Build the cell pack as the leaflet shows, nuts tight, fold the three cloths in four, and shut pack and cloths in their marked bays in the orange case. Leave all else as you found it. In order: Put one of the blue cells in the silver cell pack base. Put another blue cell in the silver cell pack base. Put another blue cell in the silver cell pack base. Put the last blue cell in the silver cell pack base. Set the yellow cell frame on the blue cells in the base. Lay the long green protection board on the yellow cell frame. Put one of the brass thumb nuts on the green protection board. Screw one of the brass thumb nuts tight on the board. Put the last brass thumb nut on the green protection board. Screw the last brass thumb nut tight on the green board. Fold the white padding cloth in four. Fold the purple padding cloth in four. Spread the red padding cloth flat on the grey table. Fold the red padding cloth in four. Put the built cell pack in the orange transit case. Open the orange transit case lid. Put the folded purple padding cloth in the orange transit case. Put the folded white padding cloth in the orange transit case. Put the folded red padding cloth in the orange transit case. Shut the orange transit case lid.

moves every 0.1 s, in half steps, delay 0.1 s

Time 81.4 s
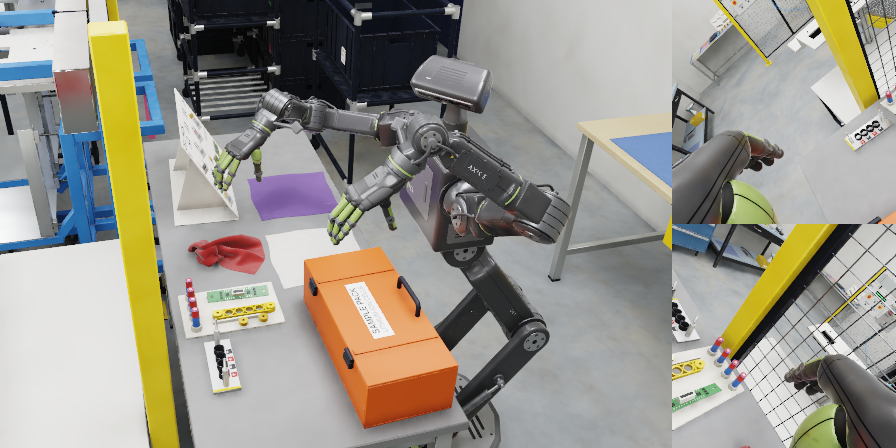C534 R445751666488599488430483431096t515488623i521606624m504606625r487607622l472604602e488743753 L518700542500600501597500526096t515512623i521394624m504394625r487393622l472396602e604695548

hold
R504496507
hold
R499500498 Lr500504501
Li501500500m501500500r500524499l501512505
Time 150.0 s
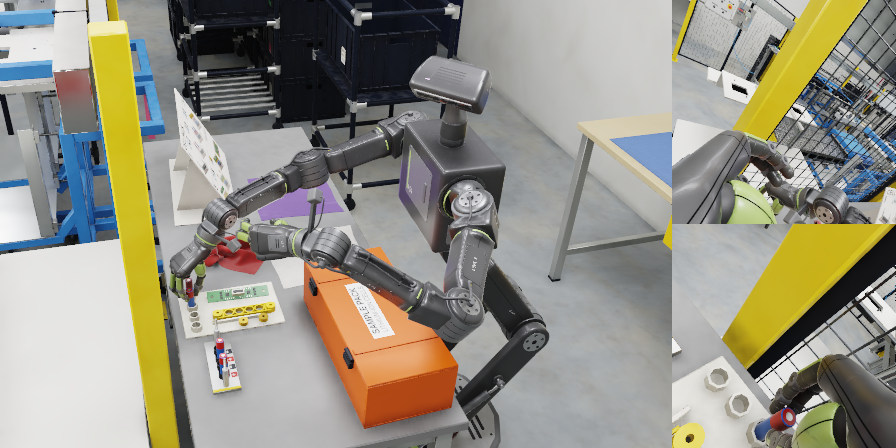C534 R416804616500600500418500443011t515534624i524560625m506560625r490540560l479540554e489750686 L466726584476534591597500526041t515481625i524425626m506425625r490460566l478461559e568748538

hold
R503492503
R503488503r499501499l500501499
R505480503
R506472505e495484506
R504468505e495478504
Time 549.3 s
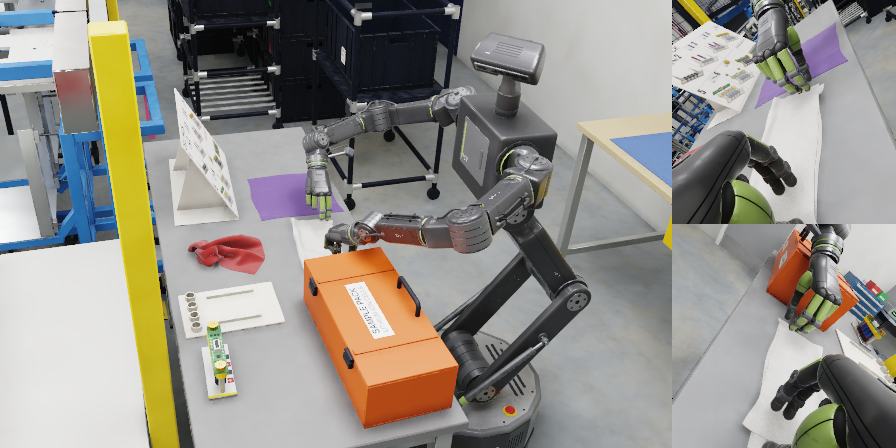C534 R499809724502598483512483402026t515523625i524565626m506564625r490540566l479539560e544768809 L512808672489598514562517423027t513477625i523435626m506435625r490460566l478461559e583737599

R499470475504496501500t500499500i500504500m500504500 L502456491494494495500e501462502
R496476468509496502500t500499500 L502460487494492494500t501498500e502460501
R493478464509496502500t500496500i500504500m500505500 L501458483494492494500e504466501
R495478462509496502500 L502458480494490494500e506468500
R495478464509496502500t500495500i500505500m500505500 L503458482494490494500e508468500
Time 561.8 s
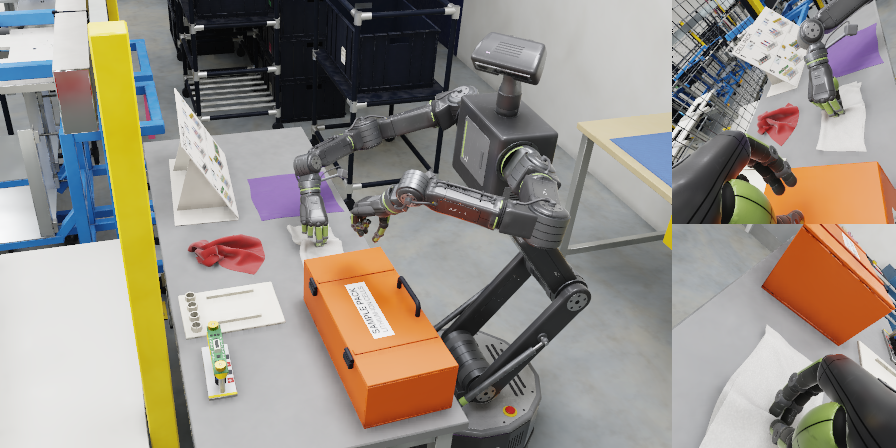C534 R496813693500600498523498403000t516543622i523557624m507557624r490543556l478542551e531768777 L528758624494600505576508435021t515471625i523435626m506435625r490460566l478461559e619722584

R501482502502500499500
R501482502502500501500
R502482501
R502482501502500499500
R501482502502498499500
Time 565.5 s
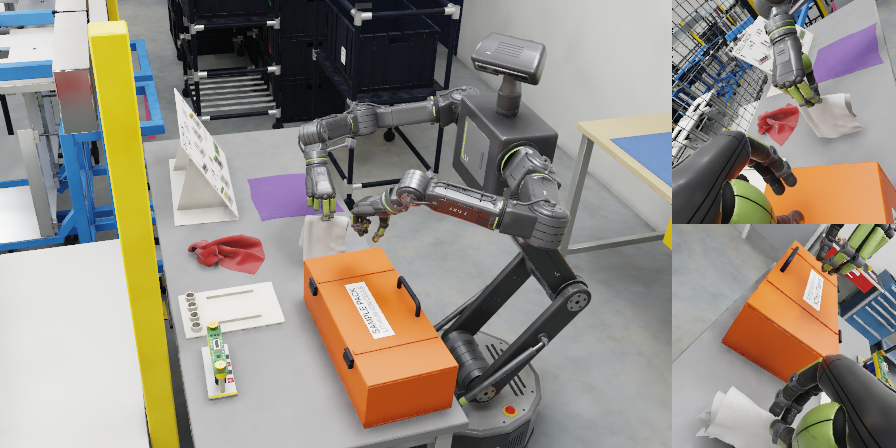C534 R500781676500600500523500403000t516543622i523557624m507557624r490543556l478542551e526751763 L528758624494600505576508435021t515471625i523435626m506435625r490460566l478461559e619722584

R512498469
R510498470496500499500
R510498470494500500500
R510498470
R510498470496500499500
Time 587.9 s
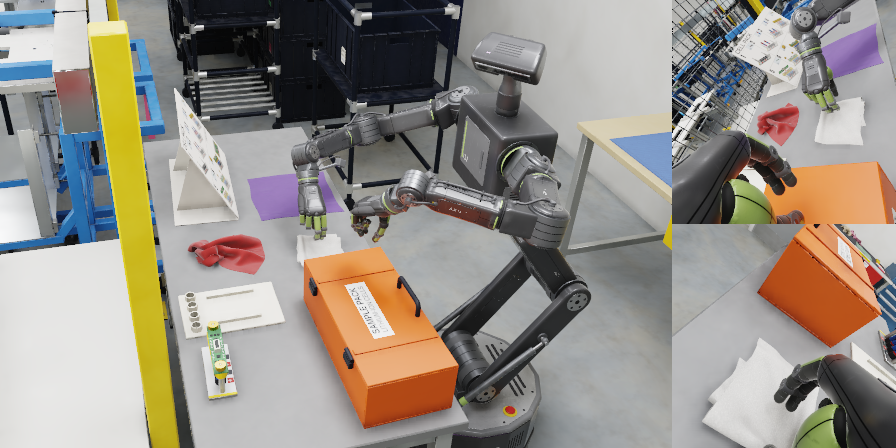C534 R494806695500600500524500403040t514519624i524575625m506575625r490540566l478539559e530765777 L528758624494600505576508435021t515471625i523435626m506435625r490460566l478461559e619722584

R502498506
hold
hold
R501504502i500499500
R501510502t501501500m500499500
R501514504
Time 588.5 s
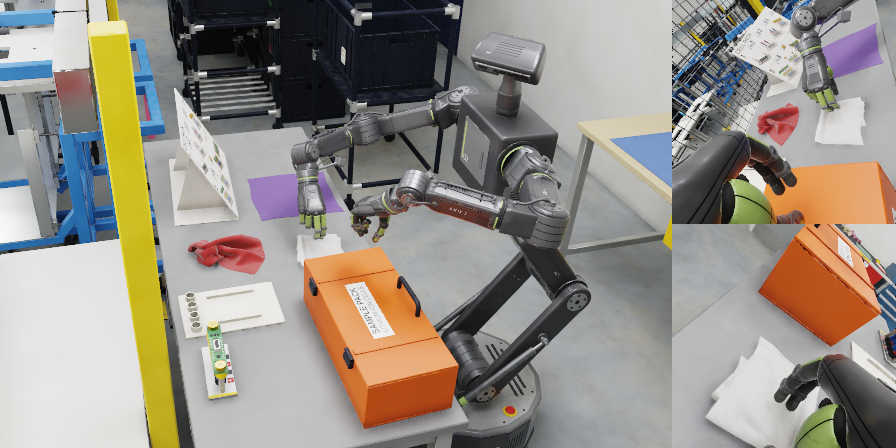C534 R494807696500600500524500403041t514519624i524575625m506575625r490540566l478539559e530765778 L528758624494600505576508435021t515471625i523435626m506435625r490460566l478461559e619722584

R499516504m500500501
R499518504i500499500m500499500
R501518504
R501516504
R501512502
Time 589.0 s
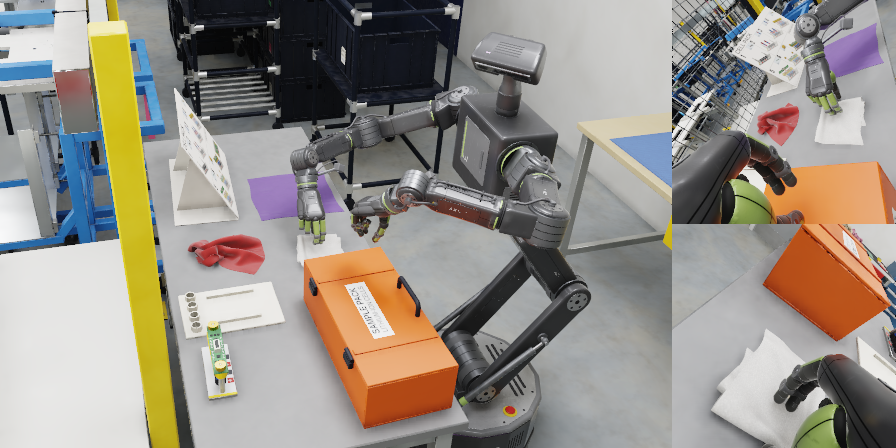C534 R494812697500600500524500403038t515520624i524574625m506574625r490540566l478539559e531767778 L528758624494600505576508435021t515471625i523435626m506435625r490460566l478461559e619722584

R502506501
hold
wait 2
Rt500503500i500499500m500499500
Rt500510498i499496499m500496499r500500498l501500499
Rt500504500i500498500m500498500r500500499l501500500
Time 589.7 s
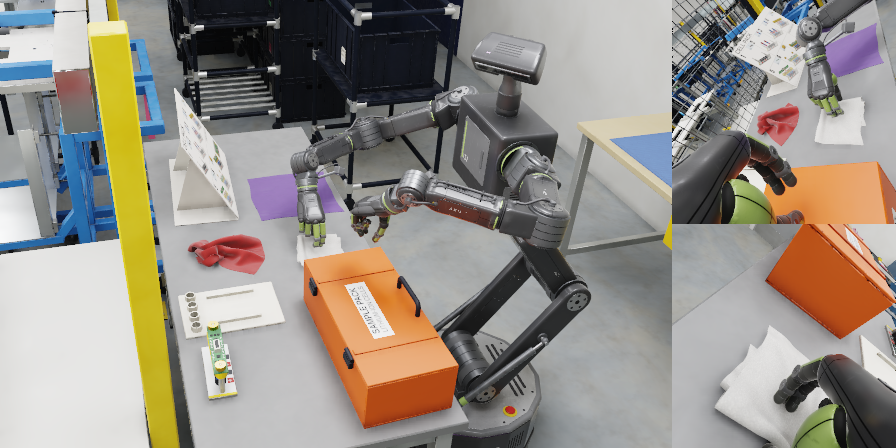C534 R494814697500600500524500403038t515521624i524573625m506573625r490540566l478539559e532768778 L528758624494600505576508435021t515471625i523435626m506435625r490460566l478461559e619722584

Rt501510498i499495499m500495499r500500498l500500498
Rt500499500i500501500m500500501r500500501l500500501
Rt500506499i500497500m500496500r500500499l500500499
Rt499497501i501502501m500500501r500500502l500500501
Rt500505499i500497500m500497499r500500499l500500499
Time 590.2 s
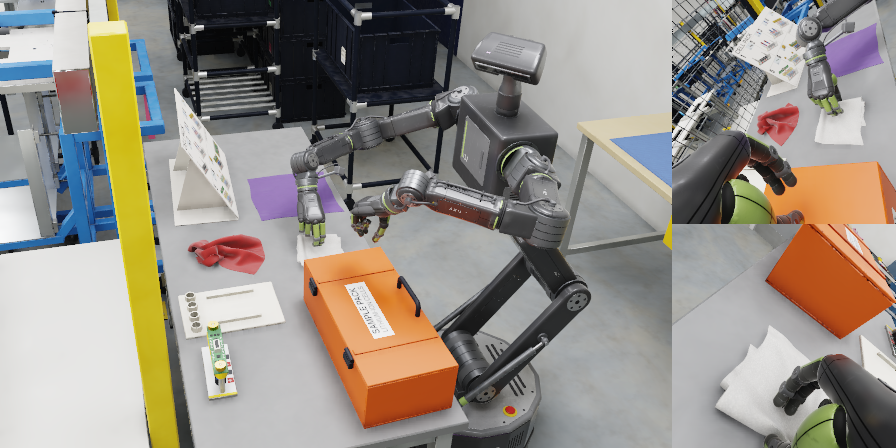C534 R494814697500600500524500403024t515530623i523569625m506568625r490540565l479539559e532768778 L528758624494600505576508435021t515471625i523435626m506435625r490460566l478461559e619722584

Rt500499501i500500501m500499500r500500501l500500501
Rt501506499i499496499m500495499r500500499l501500499
Rt500495501i500499500m500501500r500500501l501500501
Rm500502501
Rt500499500m500500501l500500501
Rt500508498i500497499m500496499r500500499l500500499
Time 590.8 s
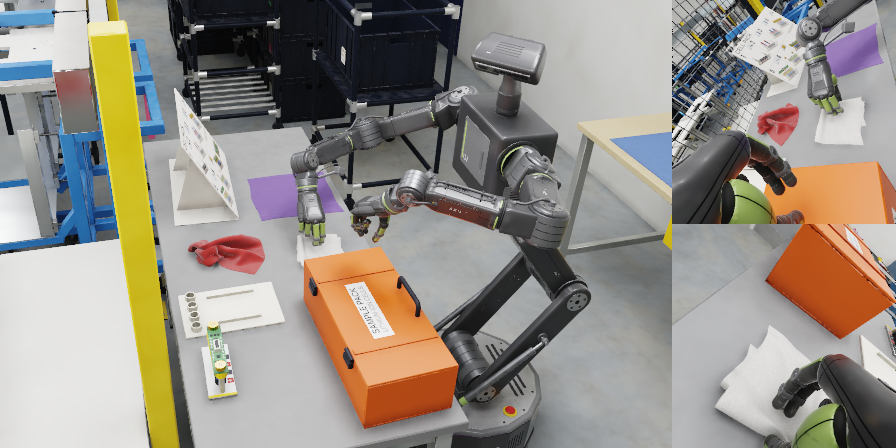C534 R494814697500600500524500403025t515527624i523567625m506568625r490540566l479539559e532768778 L528758624494600505576508435021t515471625i523435626m506435625r490460566l478461559e619722584

Rt500502500i500499500m500499499r500500501l500499500
Rt500507498i500495499m500496498r500500499l500500499
Rt501512497i499493499m500494498r500500497l500500497
Rt500497501i500499500m500499501r500500501l500500501
Rt500499501i500501500m500500501r500500501l500500501
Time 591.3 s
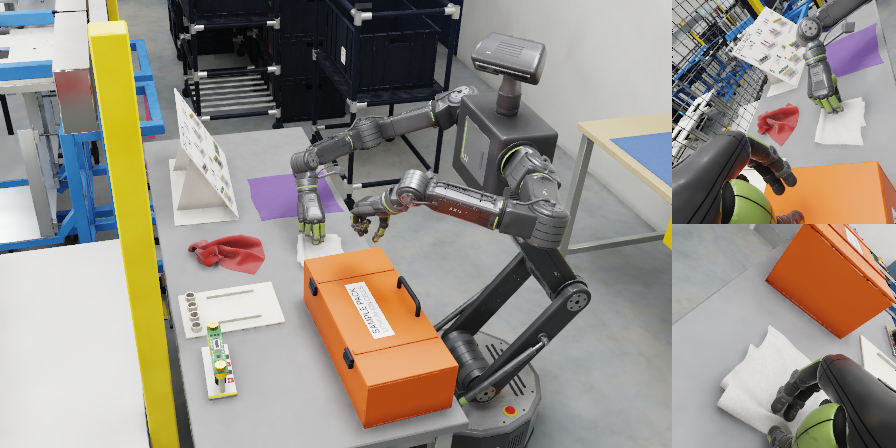C534 R494814697500600500524500403007t516539621i523561624m506561623r490540564l479539557e532768778 L528758624494600505576508435021t515471625i523435626m506435625r490460566l478461559e619722584

Rt500505499i500497500m500497500r500501499l500501499
Rt501515495i499493498m500493497r500500497l501500497
Rt499495502i501500501m500501501r500500501l500500501
Rt499495502i500502501m500501501
Rt500503500i500499500m500498500r500501500l500501500
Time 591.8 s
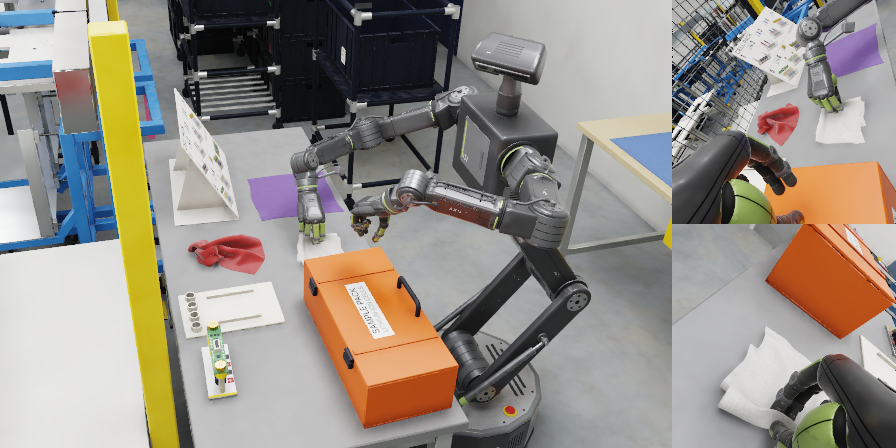C534 R494814697500600500524500403006t515539622i523560624m506560624r490540564l479539558e532768778 L528758624494600505576508435021t515471625i523435626m506435625r490460566l478461559e619722584

Rt502516495i499493498m499492497r500500497l501500497
Rt502515494i499492497m499492497l501501497
Rt500495502i501502501m500502501r500500502l500499502
Rt500503499i500499500m500499500r500500501l500500502
Rt501510496i499495498m500495498r499501498l500500499
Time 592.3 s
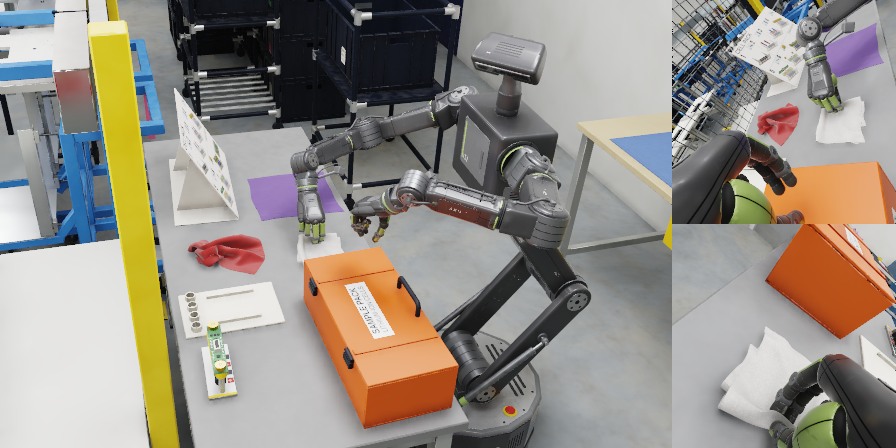C534 R494814697500600500524500403002t516541623i523559624m506557624r491540564l479539558e532768778 L528758624494600505576508435021t515471625i523435626m506435625r490460566l478461559e619722584

Rt501514494i499493497m500493497r500500497
Ri499493498r500500497
Rr500500497l501501498
Rl501501498
Rr500500497l500501498
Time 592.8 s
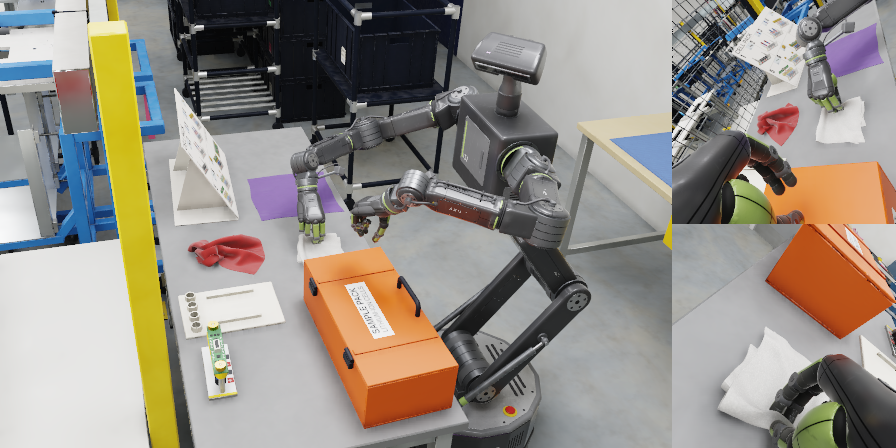C534 R494814697500600500524500403000t516542622i523558624m506556624r490541560l479540555e532768778 L528758624494600505576508435021t515471625i523435626m506435625r490460566l478461559e619722584

Rt501513495r500501497l500500498
Rl500500498
Rl500501498
Rt501514495m499493498r499501499
hold
Ri499492497r500501499
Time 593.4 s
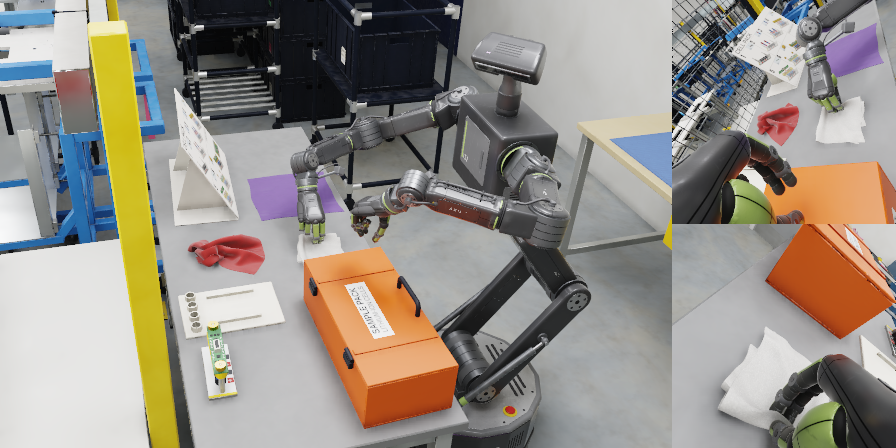C534 R494814697500600500524500403000t516542623i523558625m506556624r490542557l478542551e532768778 L528758624494600505576508435021t515471625i523435626m506435625r490460566l478461559e619722584

Rt502515494m500492496r500501499
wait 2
R501494502
R502488499e496488499
R502484499
R502482499
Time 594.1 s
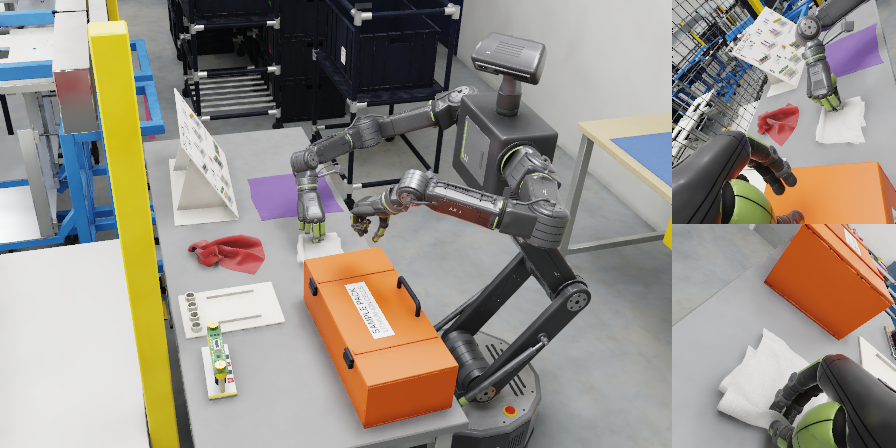C534 R494812696500600500524500403000t516542623i524558625m506556624r490543556l478542551e531767778 L528758624494600505576508435021t515471625i523435626m506435625r490460566l478461559e619722584

R502480499
R504480499
R504480499
R502480499
R502480499
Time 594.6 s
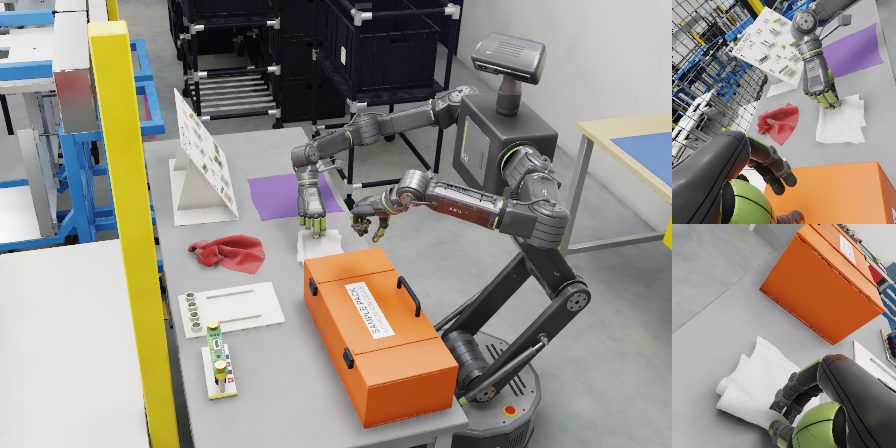C534 R494808695500600500524500403000t516542623i524558625m506556624r490543556l478542551e530765778 L528758624494600505576508435021t515471625i523435626m506435625r490460566l478461559e619722584

R502482499
R502484499
R502486499
hold
hold
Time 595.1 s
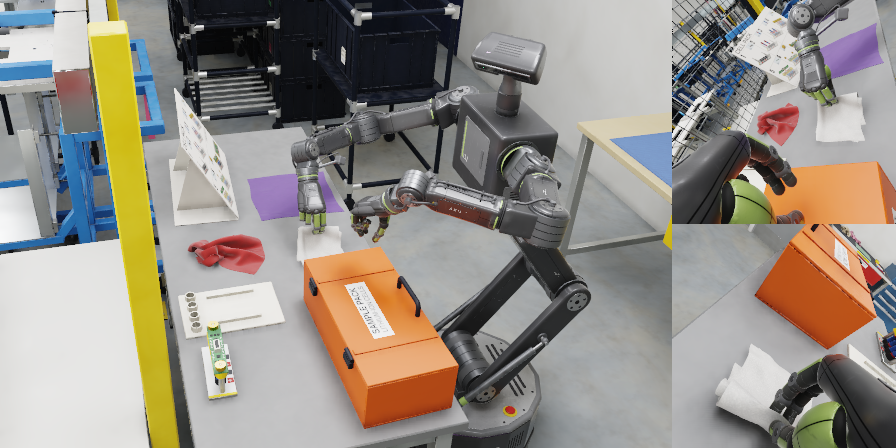C534 R494804695500600500524500403000t516542623i524558625m506556624r490543556l478542551e530763777 L528758624494600505576508435021t515471625i523435626m506435625r490460566l478461559e619722584

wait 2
R502494501
R504488499
R503484497
R503482497
R503482497
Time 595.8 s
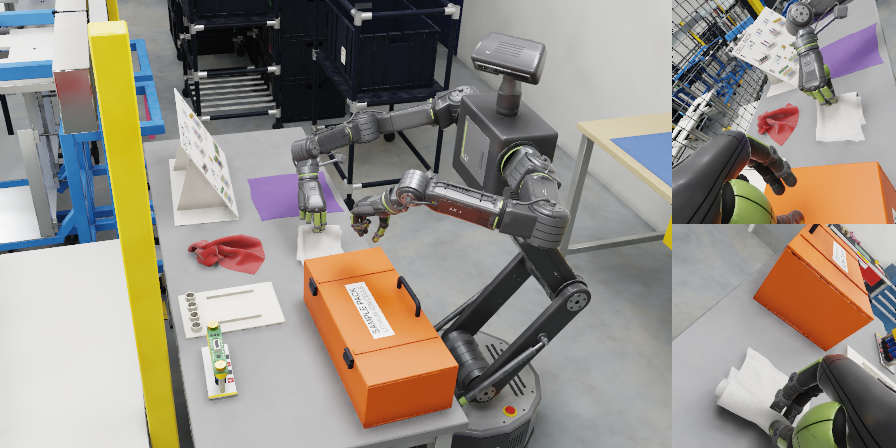C534 R494802694500600500524500403000t516542623i524558625m506556624r490543556l478542551e529763777 L528758624494600505576508435021t515471625i523435626m506435625r490460566l478461559e619722584

R503482497
R503482497
R503482497
R503482495
R503482495
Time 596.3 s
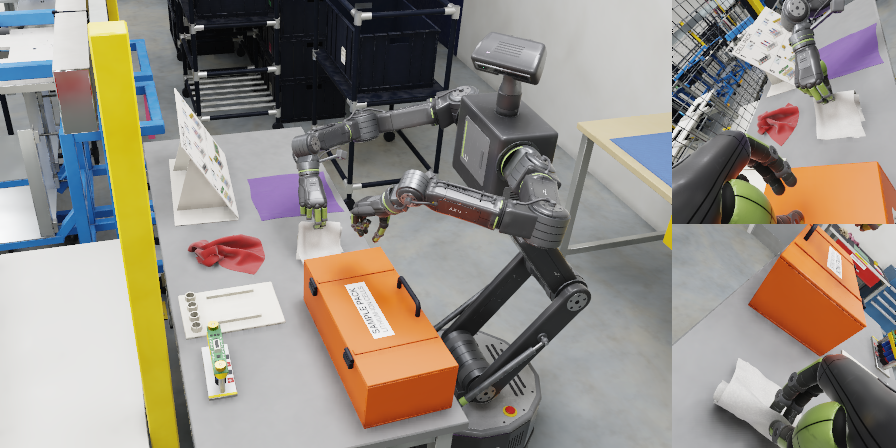C534 R495798692500600500524500403000t516542623i524558625m506556624r490543556l478542551e529761776 L528758624494600505576508435021t515471625i523435626m506435625r490460566l478461559e619722584

R503482497500502500500
R503482497
R503482497
R503482497
R503480497
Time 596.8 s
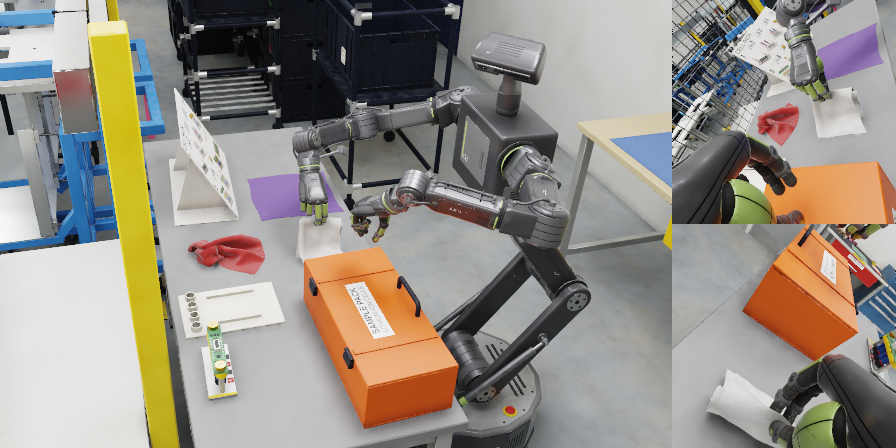C534 R495793691500600500523500403000t516542623i524558625m506556624r490543556l478542551e528759774 L528758624494600505576508435021t515471625i523435626m506435625r490460566l478461559e619722584

R503482497
R503484497
R502488499
R502492501
hold
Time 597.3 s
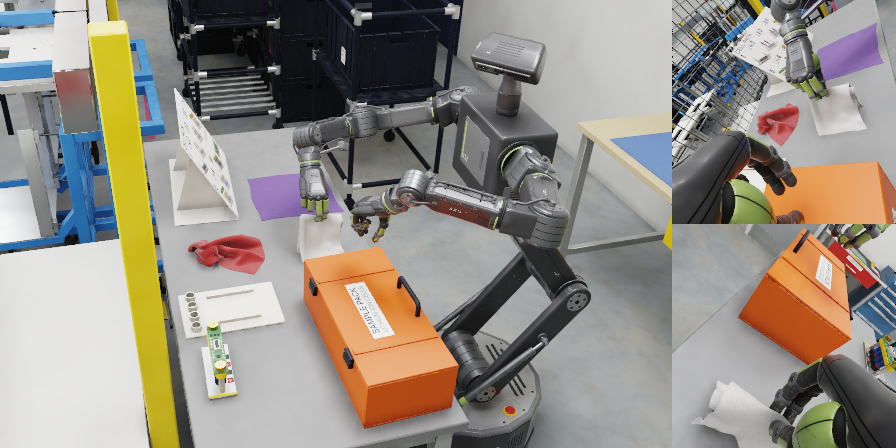C534 R495789689500600500523500403000t516542623i524558625m506556624r490543556l478542551e527757773 L528758624494600505576508435021t515471625i523435626m506435625r490460566l478461559e619722584

R501498502
hold
hold
hold
hold
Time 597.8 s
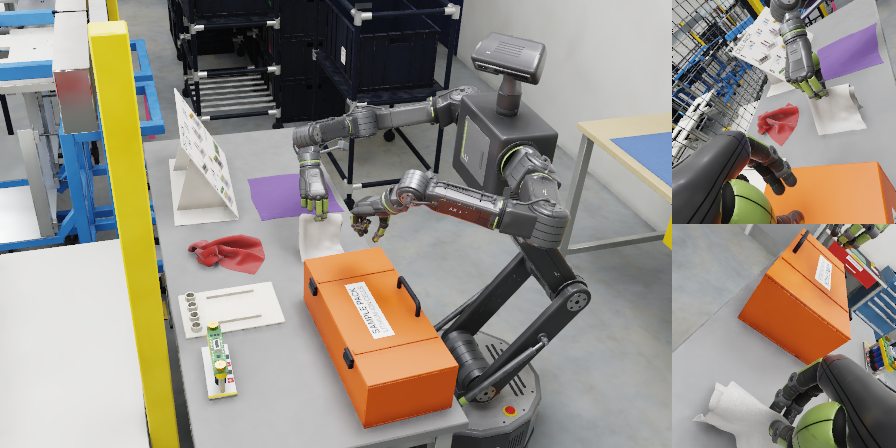C534 R495789689500600500523500403000t516542623i524558625m506556624r490543556l478542551e527757773 L528758624494600505576508435021t515471625i523435626m506435625r490460566l478461559e619722584

hold
hold
hold
hold
hold
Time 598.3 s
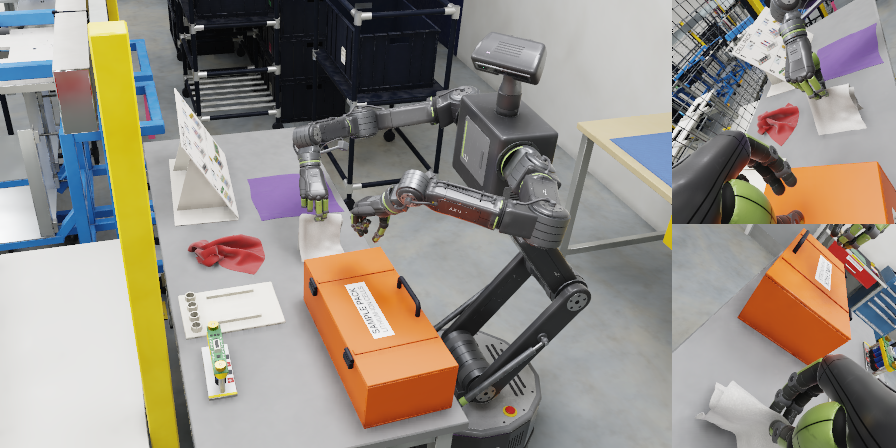C534 R495789689500600500523500403000t516542623i524558625m506556624r490543556l478542551e527757773 L528758624494600505576508435021t515471625i523435626m506435625r490460566l478461559e619722584

hold
R502494506
R499492511
R497486518
R497482524
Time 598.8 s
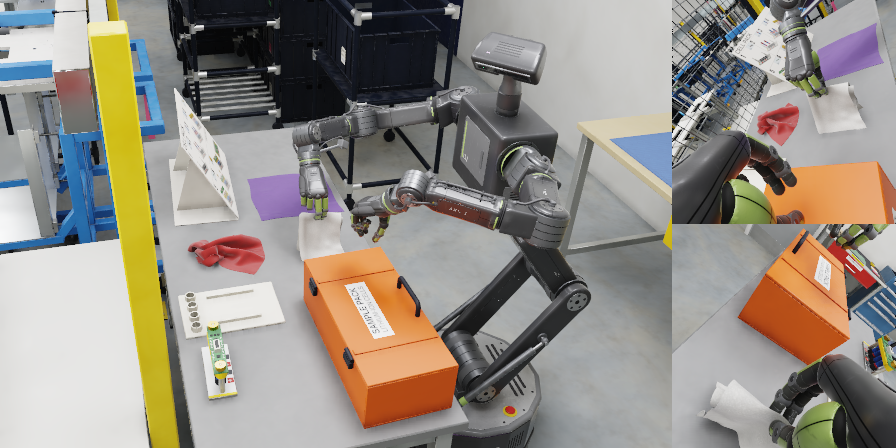C534 R495788690500600500523500403000t516542623i524558625m506556624r490543556l478542551e527756773 L528758624494600505576508435021t515471625i523435626m506435625r490460566l478461559e619722584

R497476530
R494474535
R493476533
R495480526
R499486517
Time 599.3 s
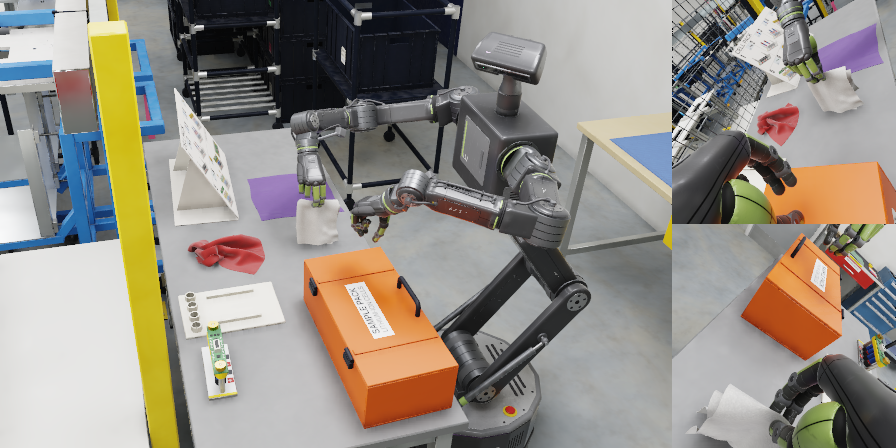C534 R493782698500600500523500403000t516542623i524558625m506556624r490543556l478542551e527754779 L528758624494600505576508435021t515471625i523435626m506435625r490460566l478461559e619722584

R500490513e498488507
hold
hold
hold
hold
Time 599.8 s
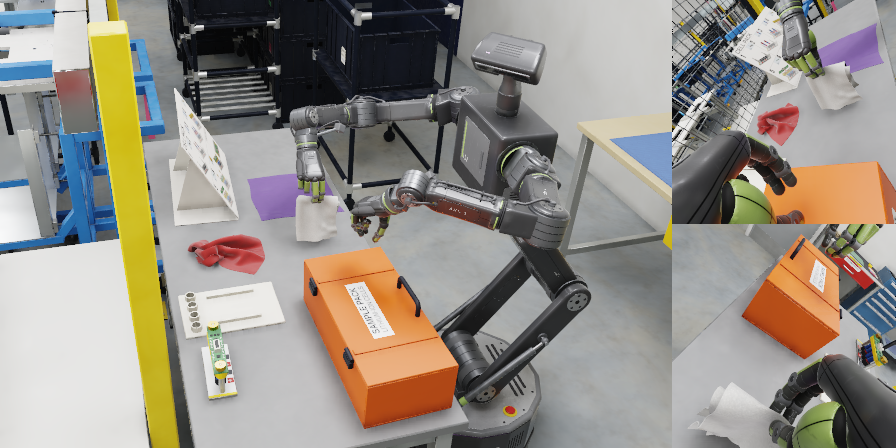C534 R493781700500600500524500403000t516542623i524558625m506556624r490543556l478542551e527752781 L528758624494600505576508435021t515471625i523435626m506435625r490460566l478461559e619722584

hold
hold
hold
hold
hold
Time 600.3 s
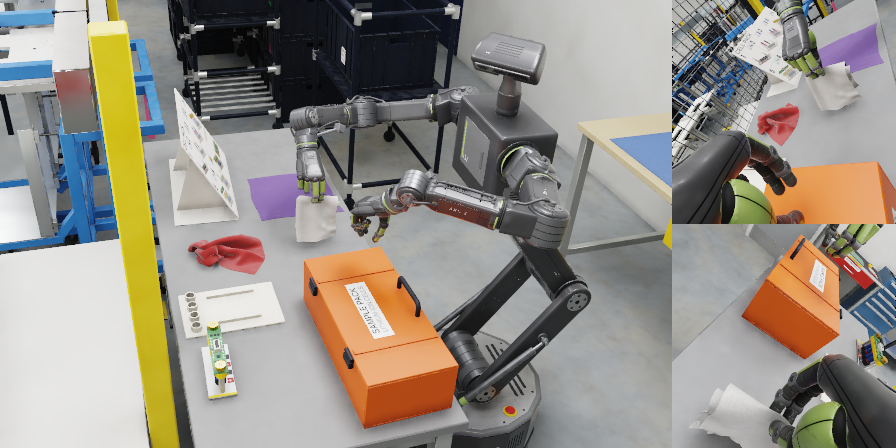C534 R493781700500600500524500403000t516542623i524558625m506556624r490543556l478542551e527752781 L528758624494600505576508435021t515471625i523435626m506435625r490460566l478461559e619722584

hold
hold
hold
hold
hold
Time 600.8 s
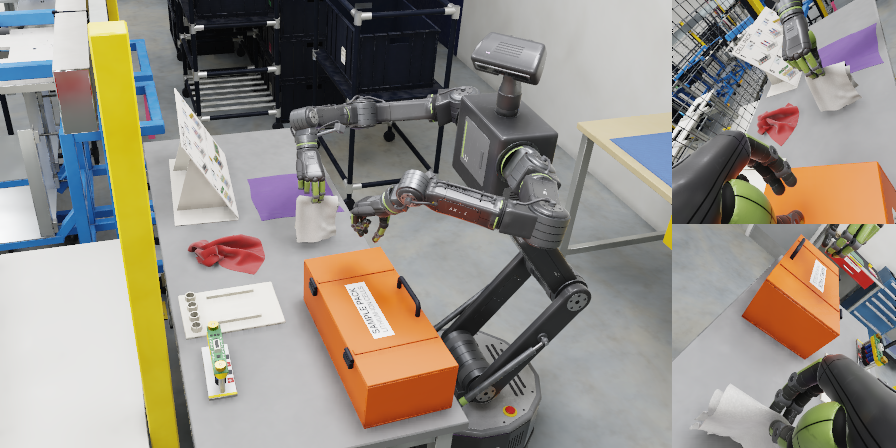C534 R493781700500600500524500403000t516542623i524558625m506556624r490543556l478542551e527752781 L528758624494600505576508435021t515471625i523435626m506435625r490460566l478461559e619722584

hold
hold
hold
hold
hold
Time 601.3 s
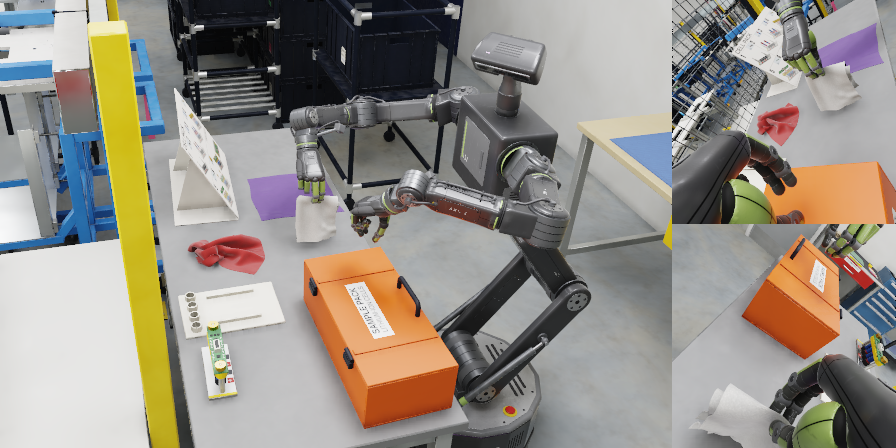C534 R493781700500600500524500403000t516542623i524558625m506556624r490543556l478542551e527752781 L528758624494600505576508435021t515471625i523435626m506435625r490460566l478461559e619722584

hold
hold
hold
R500498506
R500500513
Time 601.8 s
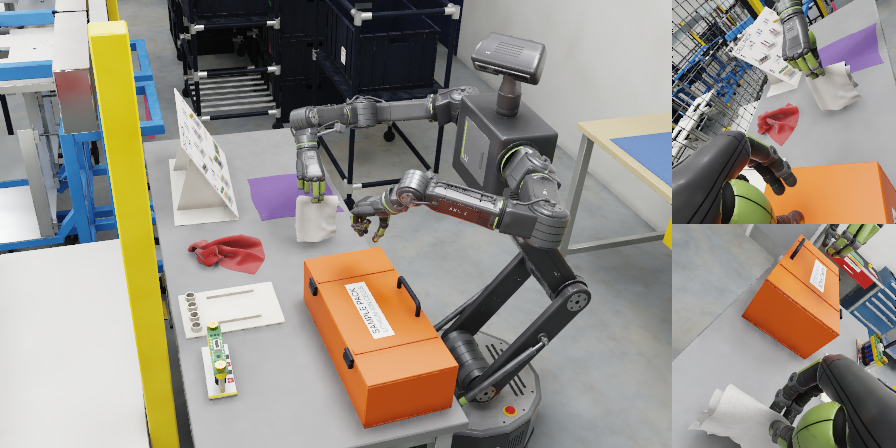C534 R493781700500600500524500403000t516542623i524558625m506556624r490543556l478542551e527752781 L528758624494600505576508435021t515471625i523435626m506435625r490460566l478461559e619722584

R498502520
R497504524
R495504525
R496506522
R500510508502500501500
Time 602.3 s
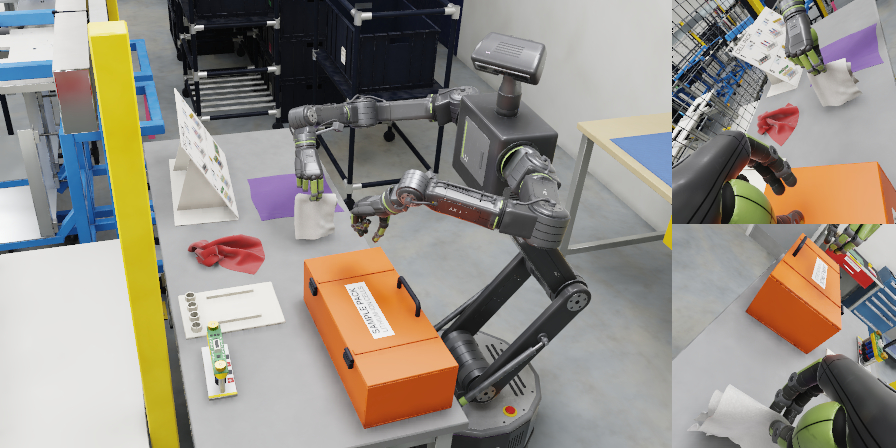C534 R491782705500600500523500403000t516542623i524558625m506556624r490543556l478542551e528753784 L528758624494600505576508435021t515471625i523435626m506435625r490460566l478461559e619722584

R505514494504500501500
R507516483504500501500
R508516479504500501500
R508514477505500503500
R509512474505500503500
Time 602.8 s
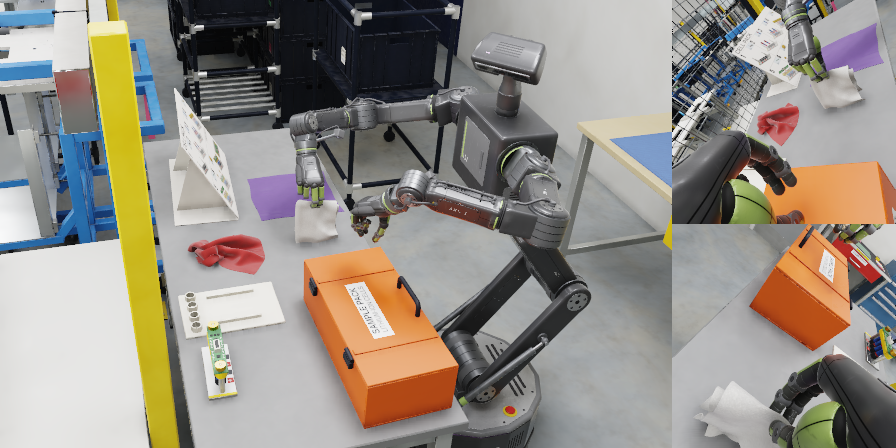C534 R492787702499600504523504403000t516542623i524558625m506556624r490543556l478542551e528755781 L528758624494600505576508435021t515471625i523435626m506435625r490460566l478461559e619722584

R509510474507500502500
R508508472509500502500
R510506472509500503500
R510504472507500504500
R510504472507500504500
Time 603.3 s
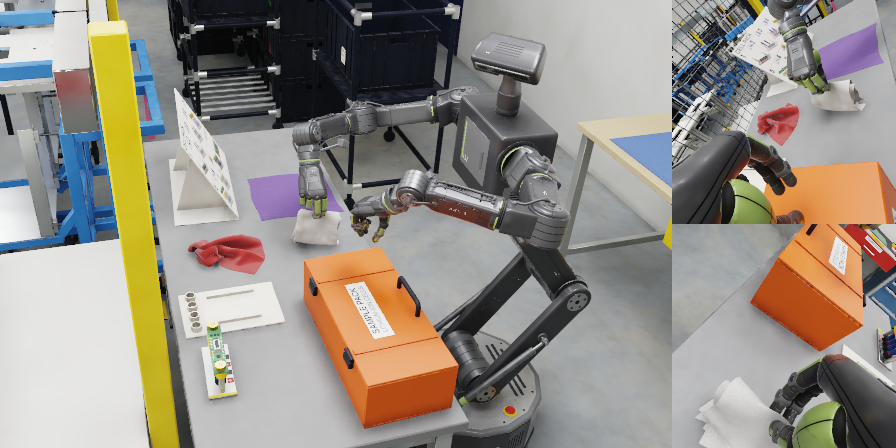C534 R494790694497599512523512404000t516542623i524558625m506556624r490543556l478542551e527754774 L528758624494600505576508435021t515471625i523435626m506435625r490460566l478461559e619722584

R510506472509500502500
R509504474507500502500
R508504477507500502500
R506502484505500503500
R505500490502500501500
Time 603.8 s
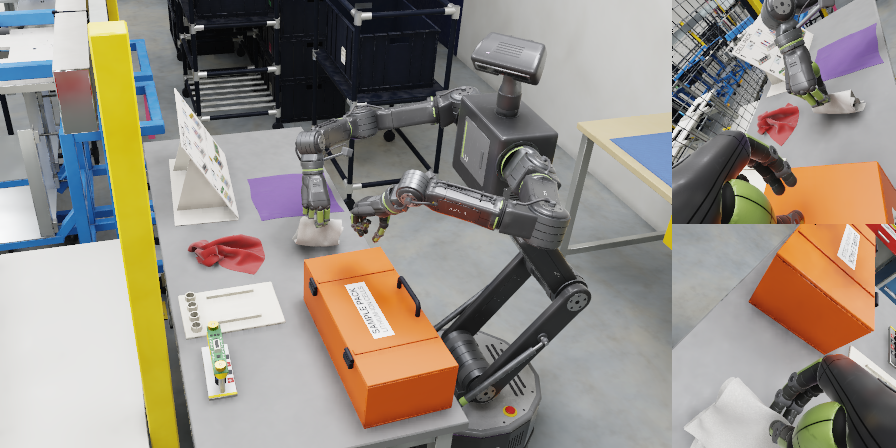C534 R496792686495598519523520405000t516542623i524558625m506556624r490543556l478542551e526752765 L528758624494600505576508435021t515471625i523435626m506435625r490460566l478461559e619722584

hold
hold
hold
hold
R502500499502500501500
R505504494
